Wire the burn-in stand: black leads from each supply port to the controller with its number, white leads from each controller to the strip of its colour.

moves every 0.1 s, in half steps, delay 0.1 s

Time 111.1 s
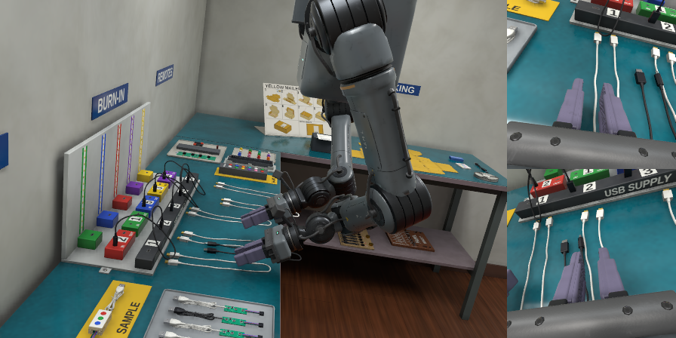C517 R511639565414550489494512599021e576560631 L509645524413550499499500600023e577573462

B500484500
B500469500
B500458500
B500454500
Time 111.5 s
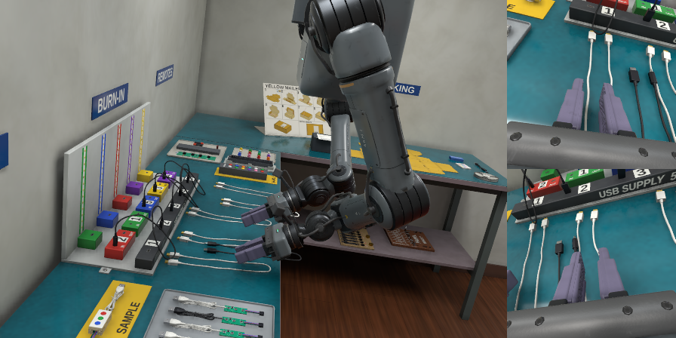C517 R511639571414550489495512599021e577560638 L510645530413550499499500600023e577573469

B500460500
B500473500
hold
hold
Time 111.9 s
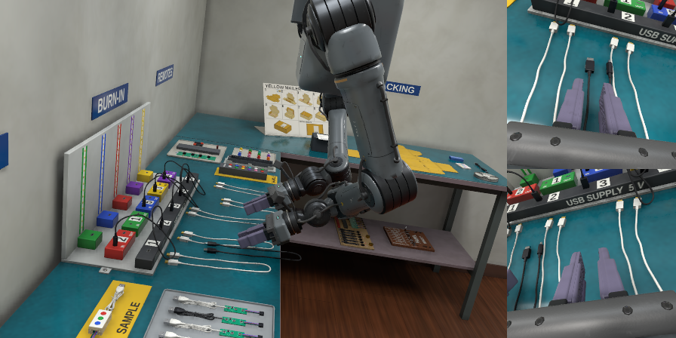C517 R512639590414550489494512599021e577560655 L510645549413550499499499600023e578573487

hold
hold
L499500506500500500500
hold
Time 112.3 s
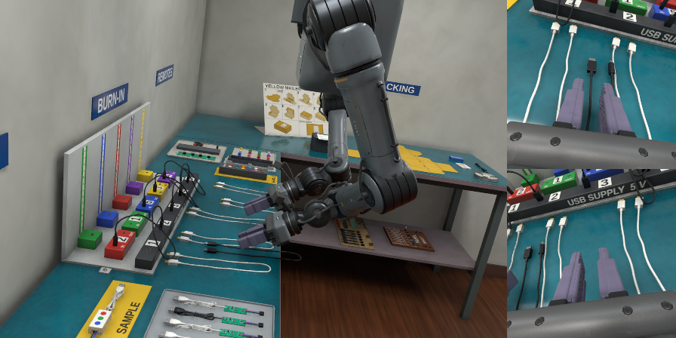C517 R512639589414550489494512599021e577560655 L510645547413550499499500600023e578573486

hold
hold
hold
L474500499
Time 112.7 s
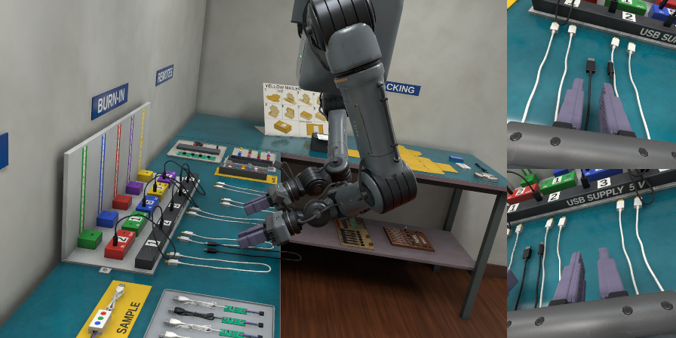C517 R512639589414550489494512599021e577560655 L510645548413550499499500600023e578573486

L448502498
L436506497
L440510498500498500500
L454522497
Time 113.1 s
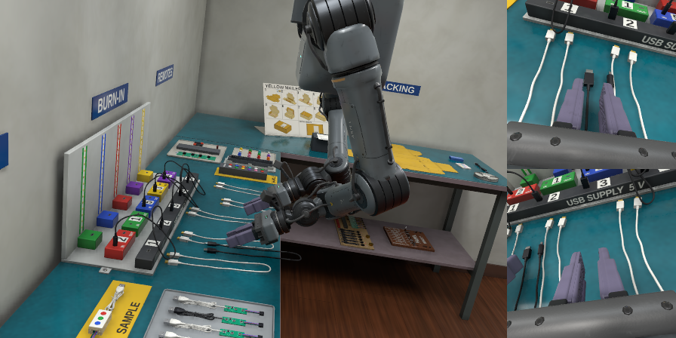C517 R512639589414550489494512599021e577560655 L501646547413550499498500600023e574575486

L468532499
L482528498
L492518499
L498510500
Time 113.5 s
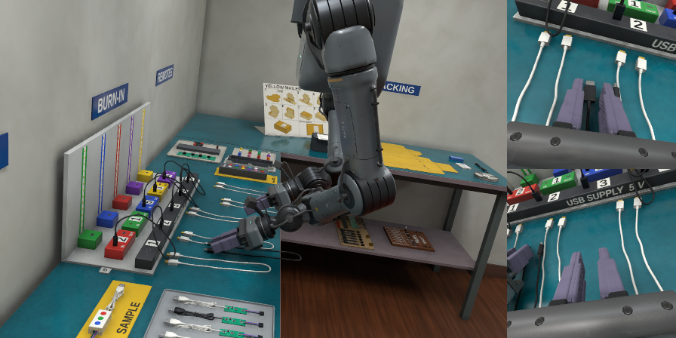C517 R512639589414550489494512599021e577560655 L493651547413550498498500600023e569577489

hold
hold
L500502500500500500476
hold
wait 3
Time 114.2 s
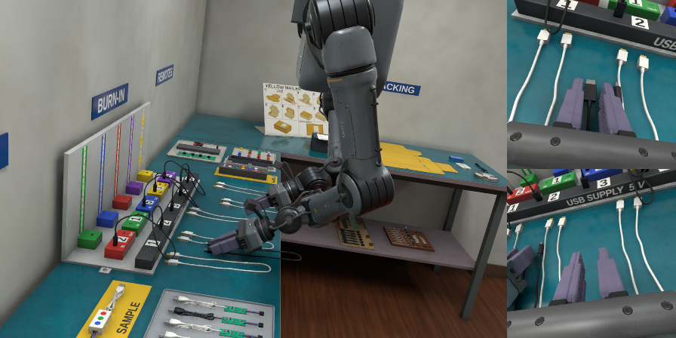C517 R512639589414550489494512599021e577560655 L493652547413549498498500600024e568577490

hold
hold
hold
hold
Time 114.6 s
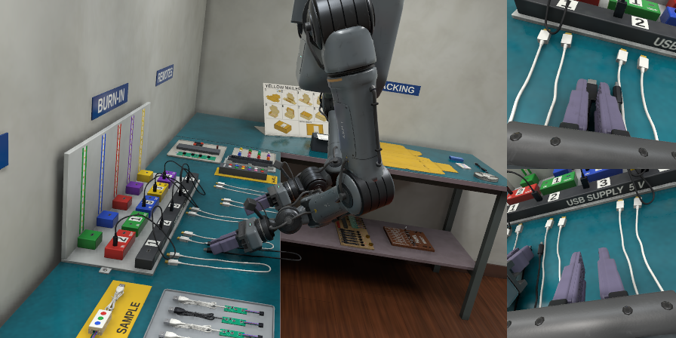C517 R512639589414550489494512599021e577560655 L493652547413549498498500600015e568577490

hold
R498504482502500500500 L502486496
R496508457506500501500 L505472487500502498500
R494512423508498501500 L515470451500508500500
R493516397508498501500 L523478418500516500500
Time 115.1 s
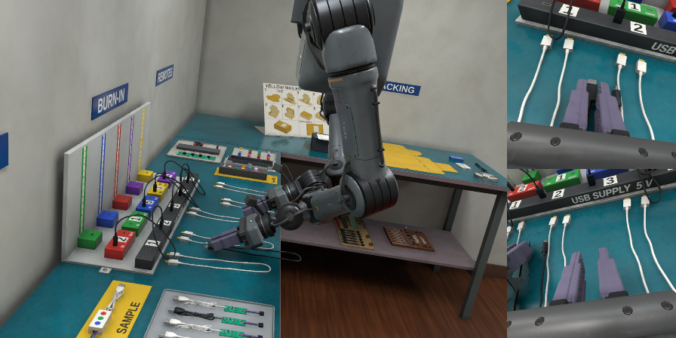C517 R512640583414550491494509599021e578563651 L494648545414550499499500600015e569577486

R494518391508500501500 L522486406500520500500
R492516403508500501500 L517494415500520502500
R493512437508498501500 L514498445500518502500
R498508464508498499500 L509498469500514500500
